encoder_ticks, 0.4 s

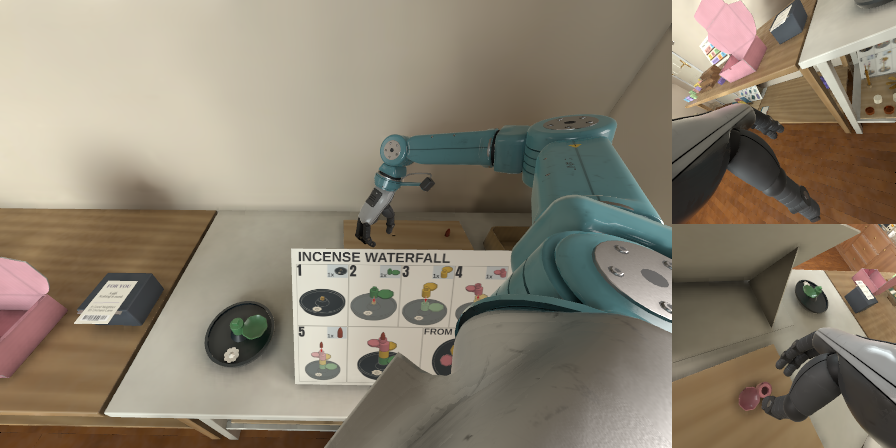R joints 101 82 -113 89 114 -69 -72, 374 -483 148, -16 -24 -96, 28 92 -28, 41, tips 16 19 124, 24 75 125, 6 75 125. L joints -38 33 11 144 19 -66 22, 265 312 65, -6 0 -100, -100 0 6, 96, tips 15 12 123, 21 -106 124, 4 -106 125. Torso joints 336. Base. Head -45 42. Camera 117 -60 619, 52 -53 -67, -71 -70 0
3196,2986,761,3056,3340,1267,1224,41,16,19,124,24,75,125,6,75,125,1617,2421,2172,3682,2265,1299,2298,96,15,12,123,21,-106,124,4,-106,125,336,0,0,2048,1532,2523

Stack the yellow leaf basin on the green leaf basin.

3141,3043,764,2945,3357,1140,814,41,16,19,124,24,75,125,6,75,125,1617,2421,2172,3681,2265,1299,2299,96,15,12,123,21,-106,124,4,-106,125,336,0,0,2048,1534,2523
